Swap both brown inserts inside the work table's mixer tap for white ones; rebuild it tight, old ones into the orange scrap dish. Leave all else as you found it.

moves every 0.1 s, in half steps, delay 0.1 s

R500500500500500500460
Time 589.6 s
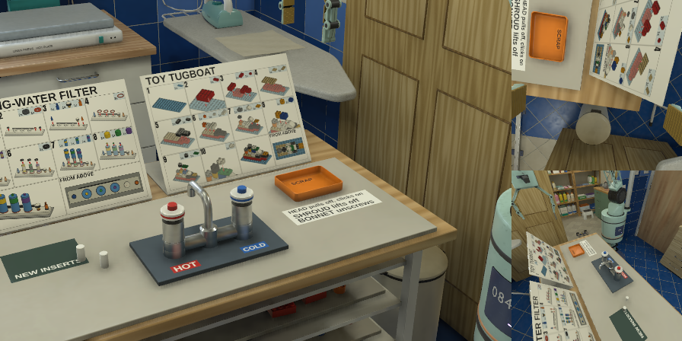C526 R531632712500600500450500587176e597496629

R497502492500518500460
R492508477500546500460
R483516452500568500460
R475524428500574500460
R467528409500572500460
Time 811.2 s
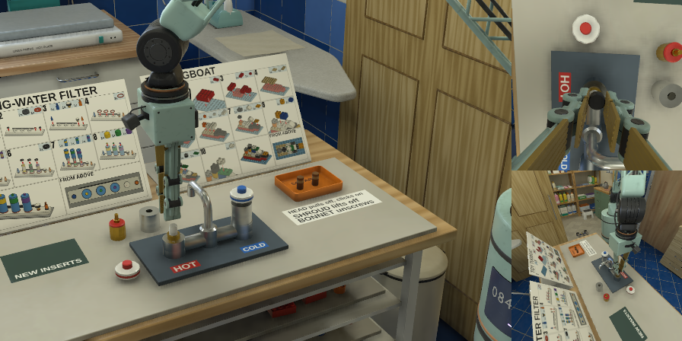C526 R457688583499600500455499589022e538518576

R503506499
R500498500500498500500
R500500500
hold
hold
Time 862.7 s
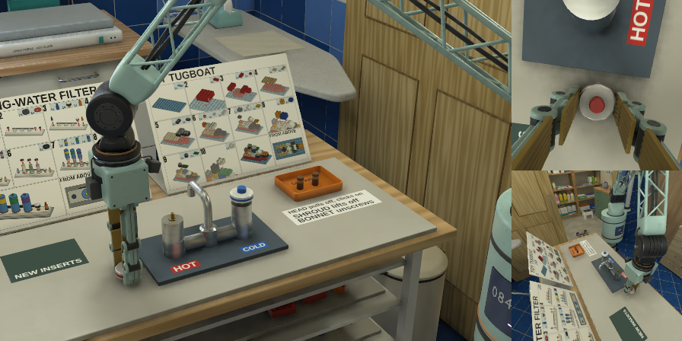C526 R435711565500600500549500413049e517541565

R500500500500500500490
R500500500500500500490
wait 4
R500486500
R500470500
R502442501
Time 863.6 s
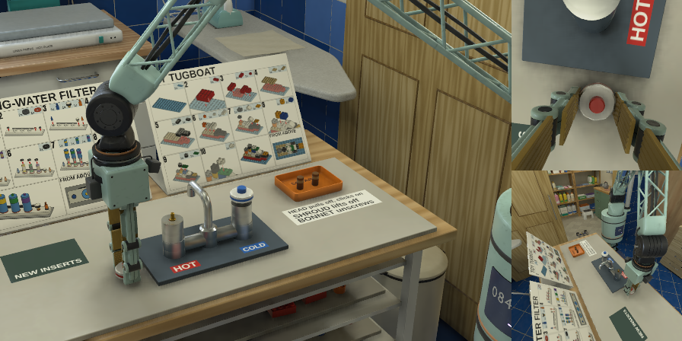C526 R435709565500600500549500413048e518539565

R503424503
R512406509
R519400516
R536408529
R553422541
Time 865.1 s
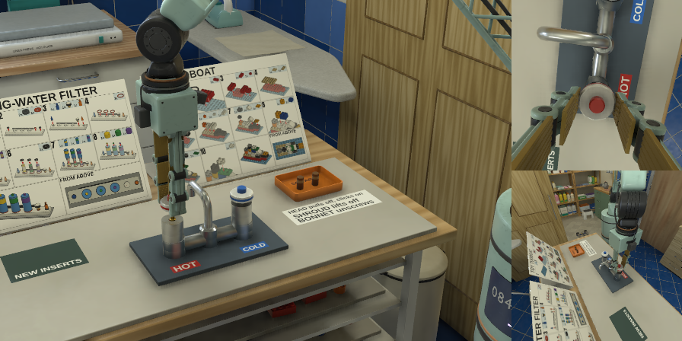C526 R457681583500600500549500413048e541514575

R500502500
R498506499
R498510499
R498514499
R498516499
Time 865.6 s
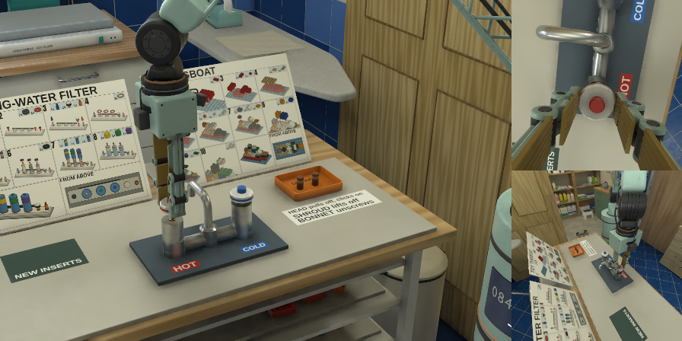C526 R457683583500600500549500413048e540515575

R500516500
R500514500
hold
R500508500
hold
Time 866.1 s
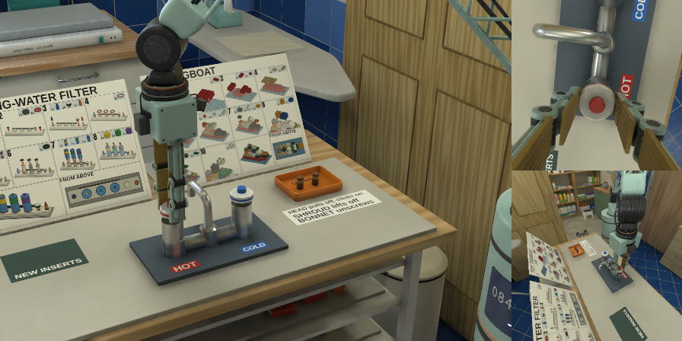C526 R457685583500600500549500413048e539516576

hold
R500506500500500500519
hold
hold
hold
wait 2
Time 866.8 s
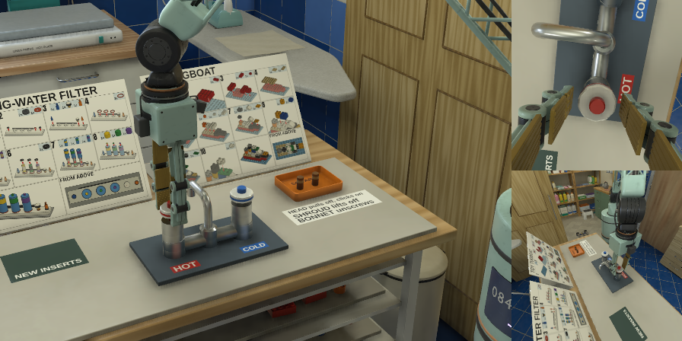C526 R457686583500600500549500413067e539517576

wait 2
R500486500
R502472501
R502464501
R502470501
R499482502
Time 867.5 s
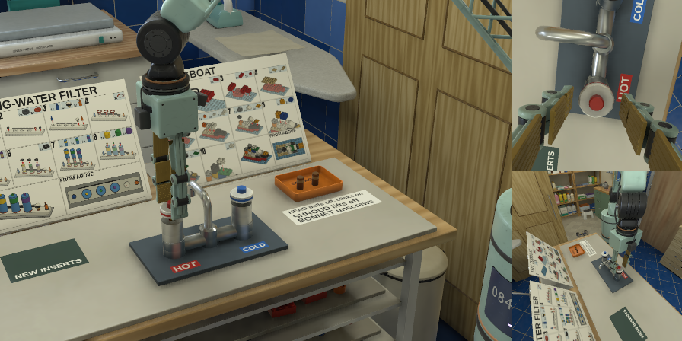C526 R457681583500600500549500413067e541514575

hold
R500502500500500500500
R501502498500500500460
hold
hold
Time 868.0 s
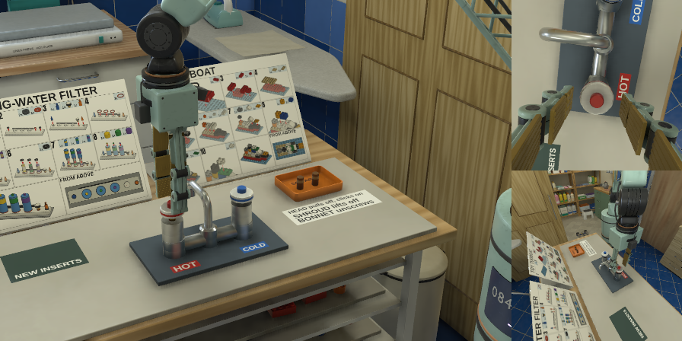C526 R457679583500600500549500413067e543513575

hold
hold
hold
hold
R499506502
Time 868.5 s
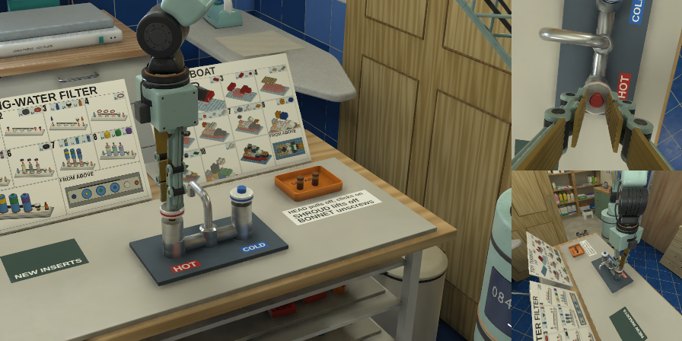C526 R457679583500600500549500413027e542513575

R499512502
R500518500
R501518498
R500520500
R500526500
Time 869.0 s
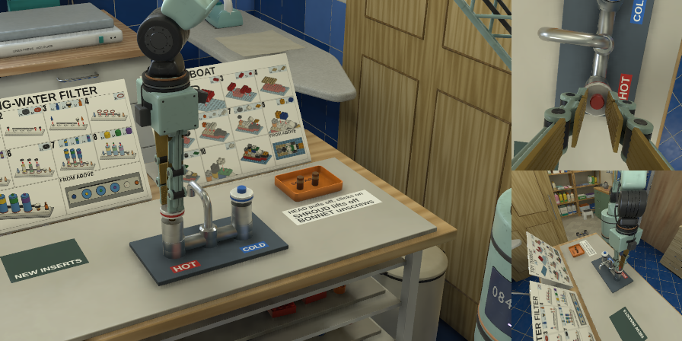C526 R457681583500600500549500413027e541514575

hold
hold
R500504500
R501486498500500500540
R503452493500500500540
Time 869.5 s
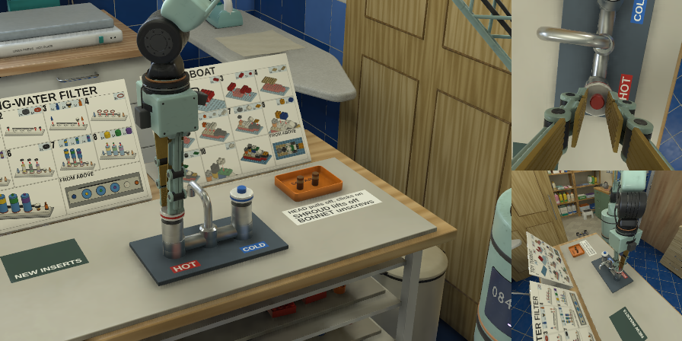C526 R457682583500600500549500413027e541514575

R508420486500500500540
R518410466500500500540
R526420450500500500540
R533438440
R531456445
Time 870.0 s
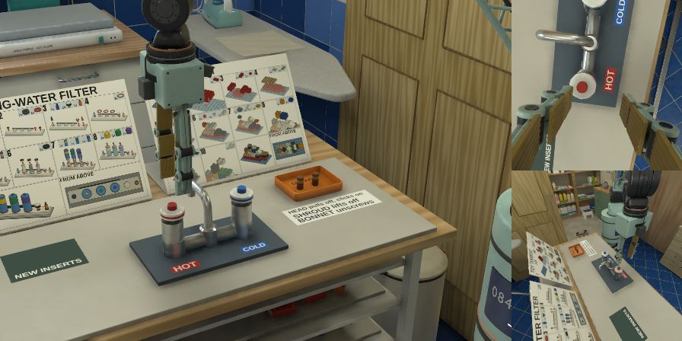C526 R462662574499600500549501413081e555503570

R523476460
R515486474
R507494488
hold
hold
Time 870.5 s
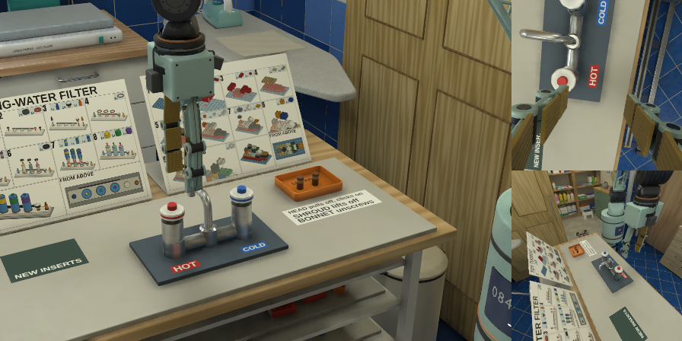C526 R466658568499600501549501413080e559500566

hold
hold
hold
hold
hold
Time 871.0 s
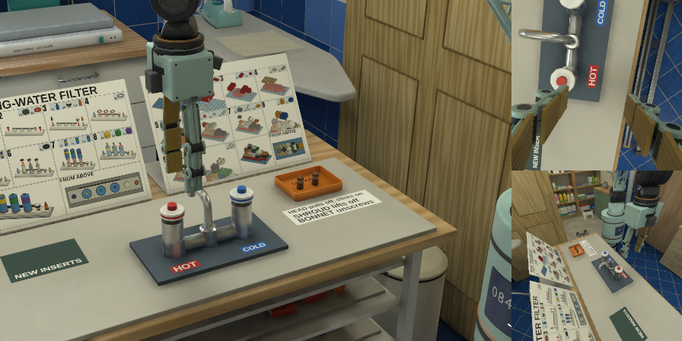C526 R466658568500600500549500413080e558501567

hold
hold
hold
hold
hold
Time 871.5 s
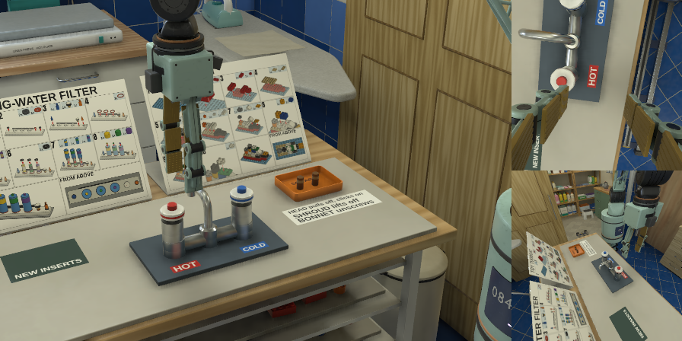C526 R466658568500600500549500413080e558501567

done
